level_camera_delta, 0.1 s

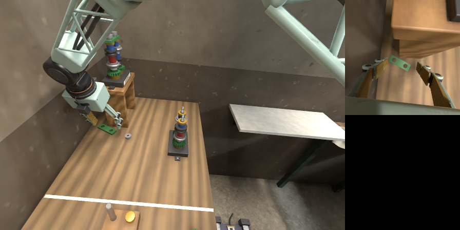R -272 508 553, 5 94 34, 99 -1 -12, 108. Base. Camera 566, 5 62 78, 100 -8 0

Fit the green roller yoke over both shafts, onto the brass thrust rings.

R499503501500500501500 B500500500
